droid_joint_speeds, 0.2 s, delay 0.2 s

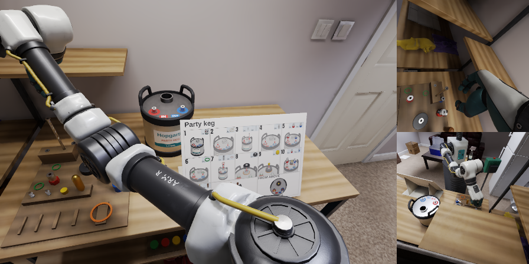R joints 77 5 59 7 -95 -6, 708 -262 288, -1 0 -100, 100 9 -1, 24, tips 15 28 124, 24 66 125, 6 67 125, -10 40 65, -21 39 59. Torso joints 282. Base. Head -56 38. Camera 84 -75 609, 38 -65 -65, -83 -56 7

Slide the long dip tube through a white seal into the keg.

[-0.12, -0.05, -0.18, -0.04, 0.31, 0.02, 0.73, 0.000, 0.000, 0.000, 0.000, 0.000, 0.000, 0.000, 0.000, 0.000, 0.000, 0.000, 0.000, 0.000, 0.000, 0.000, 0.000, 0.000, 0.000, 0.00, 0.00, 0.00]
